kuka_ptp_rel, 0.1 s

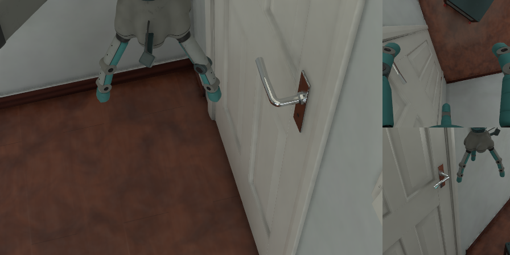R joints -4 3 7 85 0 85 -86, 528 -30 1156, 0 0 -100, 0 100 0, 184, tips 0 -106 179, 91 53 179, -91 53 179. Camera 23 -437 1918, 46 32 -83, 52 -85 -4

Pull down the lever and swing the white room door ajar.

SET_thumb({thumb_x 0.0, thumb_y 1.0, thumb_z 0.0})
SET_index({index_x -1.0, index_y 0.0, index_z 0.0})
SET_middle({middle_x 1.0, middle_y 0.0, middle_z 0.0})
